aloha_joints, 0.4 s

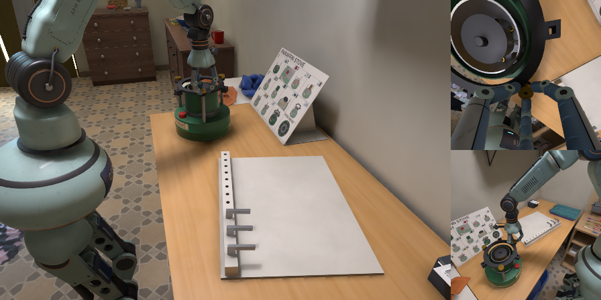R joints -29 28 101 -3 46 107, 439 241 217, 1 0 -100, 24 -97 0, 20, tips 0 -18 145, 16 8 146, -15 10 145. Torso joints 314. Base. Camera 239 -846 644, 21 82 -53, 97 -26 -1
[-0.502, 0.490, 1.769, -0.058, 0.807, 1.868, 0.14, 0.000, -0.018, 0.145, 0.016, 0.008, 0.146, -0.015, 0.010, 0.145, 0.314, 0.000, 0.000, 0.000]

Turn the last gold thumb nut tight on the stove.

[-0.502, 0.487, 1.774, -0.058, 0.804, 1.886, 0.12, 0.000, 0.009, 0.128, -0.020, -0.009, 0.117, 0.016, -0.010, 0.119, 0.314, 0.000, 0.000, 0.000]
